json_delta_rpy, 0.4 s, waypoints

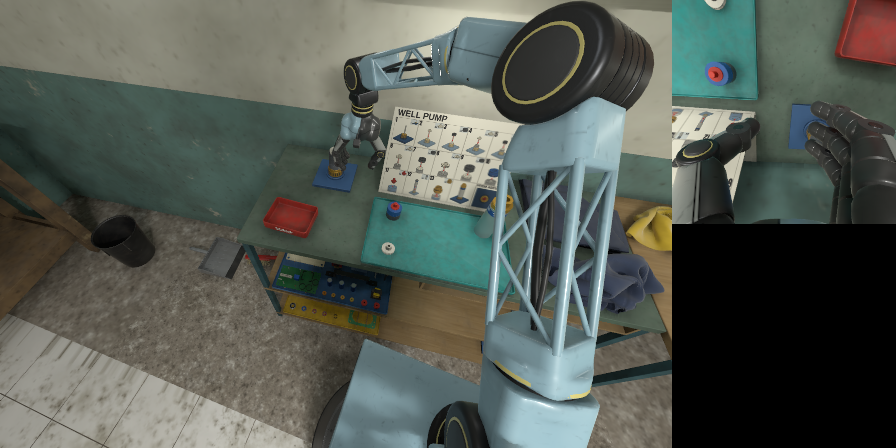R 689 429 177, 0 0 -100, -15 99 0, 66, tips 0 -45 175, 30 43 178, 0 44 178, -30 43 178. Camera 8 231 792, 55 22 -81, 37 -93 0

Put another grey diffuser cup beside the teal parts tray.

{"arm": {"position": {"x": 68.4, "y": 95.8, "z": 17.6}, "rotation": {"roll": 0.2, "pitch": -0.4, "yaw": 0.0}, "grip": 0.44, "thumb": {"thumb_x": 0.0, "thumb_y": -0.4, "thumb_z": 0.0}, "index": {"index_x": 0.0, "index_y": 0.3, "index_z": 0.0}, "middle": {"middle_x": 0.0, "middle_y": -0.1, "middle_z": -0.1}, "ring": {"ring_x": 0.0, "ring_y": 0.4, "ring_z": 0.0}}}
